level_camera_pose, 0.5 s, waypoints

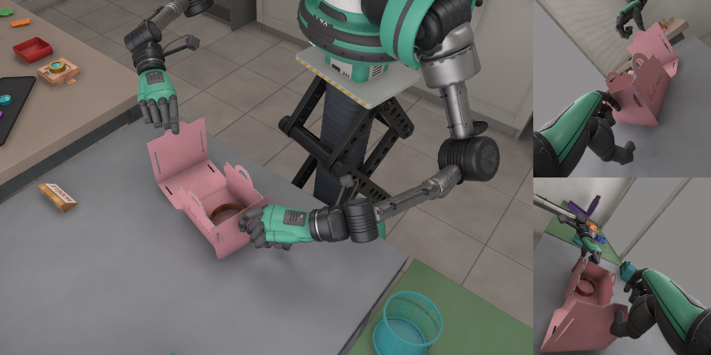R -195 606 688, 14 90 -42, 29 -45 -85, 22, tips 17 21 107, 17 73 108, 6 44 74, -10 41 66, -22 40 59. L -14 723 504, -46 88 9, 87 47 -17, 42, tips 15 -8 118, 16 -87 118, 6 -44 74, -10 -40 66, -22 -39 60. Base. Camera 762, 0 73 68, 100 0 0
R451651422514590458529455415022t500500500i500500500m500500500r500500500l500500500 L496681376454588509587547483042t500500500i500500500m500500500r500500500l500500500 B500500500

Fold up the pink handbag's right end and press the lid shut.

R443652433513589457525455414008t500509499i501491499 Lm500500501l501500500
